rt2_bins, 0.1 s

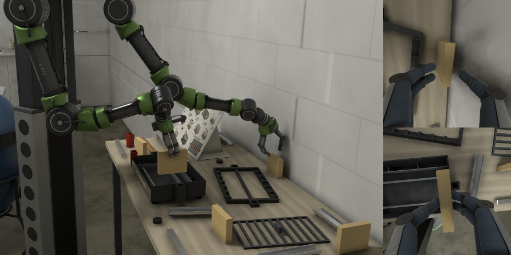R 412 126 203, 19 17 -97, 77 -63 4, 15, tips 0 -18 143, 12 14 145, -12 14 146. L 624 621 119, 20 22 -95, 64 71 30, 44, tips 0 31 145, 12 -30 146, -12 -30 146. Base. Camera 1299 -1154 728, -51 82 -26, 84 54 2

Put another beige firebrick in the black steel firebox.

0 128 129 126 130 129 127 254 128 128 128 128 128 128 128 128 128 128 128 128 128 128 128 166 128 128 128 128 128 128 128 128 128 128 128 128
